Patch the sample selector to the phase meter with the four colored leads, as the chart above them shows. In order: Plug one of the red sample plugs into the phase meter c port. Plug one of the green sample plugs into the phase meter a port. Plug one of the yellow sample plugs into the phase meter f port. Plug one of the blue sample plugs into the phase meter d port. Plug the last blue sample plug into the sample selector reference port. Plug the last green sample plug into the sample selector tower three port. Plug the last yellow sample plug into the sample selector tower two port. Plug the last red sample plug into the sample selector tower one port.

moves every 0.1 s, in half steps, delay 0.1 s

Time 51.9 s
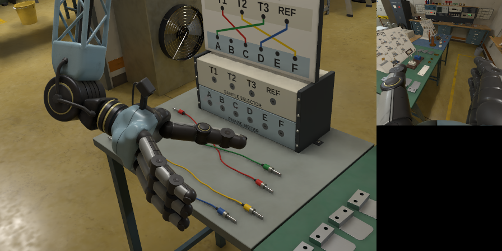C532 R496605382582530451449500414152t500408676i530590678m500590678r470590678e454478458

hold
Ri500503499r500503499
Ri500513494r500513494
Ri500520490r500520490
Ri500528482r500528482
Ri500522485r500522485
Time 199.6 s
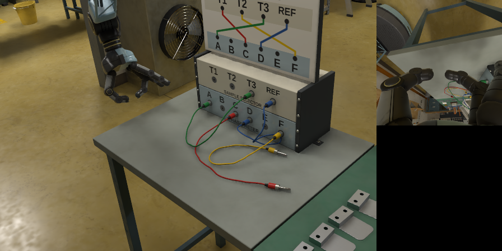C532 R432669572522591465592493540024t500475658i530624657m500523660r470625657e433529513

R474538540512534503500
R486538525510524501500
R491532511506514501500
R496520504
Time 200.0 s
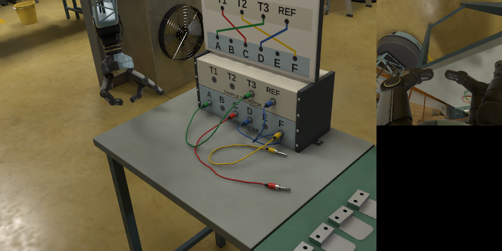C532 R426677579513593467598493516024t500475658i530624657m500523660r470625657e430537515

R498510500
hold
hold
hold
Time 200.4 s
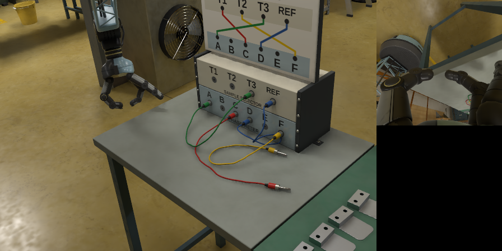C532 R426679579512594467598493516024t500475658i530624657m500523660r470625657e429538515

R502492498500492500500
R504486498500484500500
R506482497500474498500e508478497
R507482495500466500500e511474495
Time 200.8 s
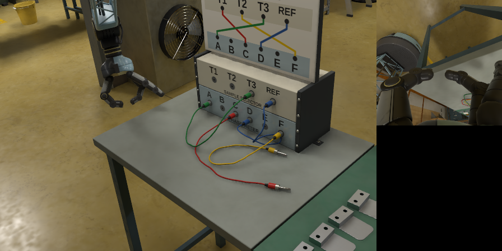C532 R427677579516594469596492527024t500475658i530624657m500523660r470625657e430535515

R511482493500458500500e513468491
R513482491500452500500e515468489
R513486489500450500500
R513486489500450498500
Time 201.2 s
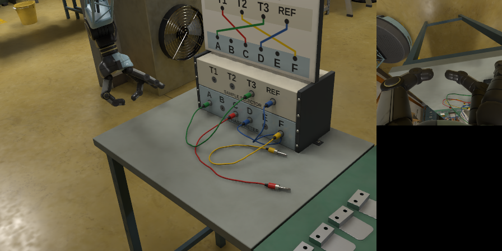C532 R429673577526594477581492558024t500475658i530624657m500523660r470625657e433528513

R511488489500450498500
R513490489500450500500e515470485
R515492489500450500500e518476480
R515496489500450500500
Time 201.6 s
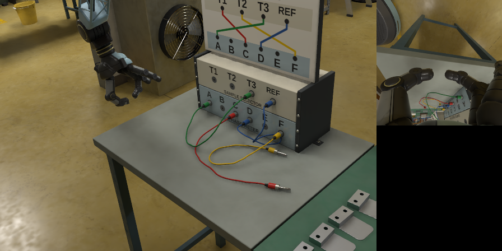C532 R432671575533594488553492584024t500475658i530624657m500523660r470625657e436521510

R513500489500450500500
R513506489500452500500
R515514491502456500500e511490485
R517522492502462500500e512502483
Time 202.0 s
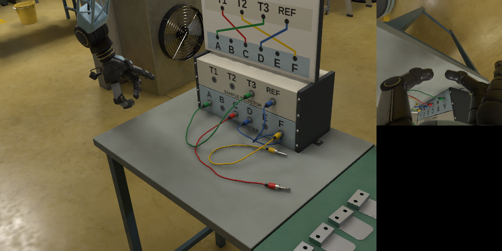C532 R435672574535594501520492598024t500475658i530624657m500523660r470625657e439516508

R515532493500472500500e507518489
R512534497500482500500
R506526501
R502512498
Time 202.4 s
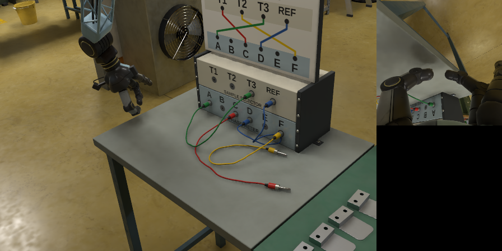C532 R438679573534594506505492600024t500475658i530624657m500523660r470625657e439520506

R502504498
hold
R500500500
hold
R500498500t500498500m500501500
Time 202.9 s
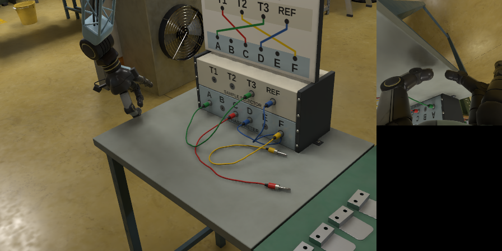C532 R438679573534594506505492600024t500475658i530624657m500523660r470625657e439521506

R504486496500506500500t500496500m500504500
R507472489500516500500
R514458479500528500500
R519450470500536500500
